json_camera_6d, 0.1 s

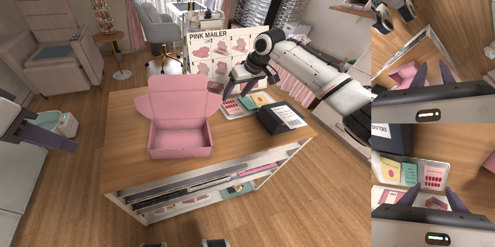R 212 -121 652, -9 42 90, -95 23 -21, 83. L -273 46 323, 6 41 91, -98 -15 14, 40. Base. Head -3 48. Camera 1182, 0 -67 -74
{"right": {"position": [0.212, -0.121, 0.652], "rotation": [0.294, 0.878, -0.378, -0.951, 0.229, -0.206], "gripper": 0.083}, "left": {"position": [-0.273, 0.046, 0.323], "rotation": [-0.197, 0.898, -0.393, -0.978, -0.153, 0.139], "gripper": 0.040}, "base": [0.000, 0.000, 0.000], "head": [-0.053, 0.838]}

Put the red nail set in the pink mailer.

{"right": {"position": [0.213, -0.121, 0.652], "rotation": [0.292, 0.881, -0.373, -0.952, 0.229, -0.204], "gripper": 0.083}, "left": {"position": [-0.273, 0.047, 0.323], "rotation": [-0.196, 0.898, -0.393, -0.978, -0.153, 0.139], "gripper": 0.040}, "base": [0.000, 0.000, 0.000], "head": [-0.052, 0.838]}
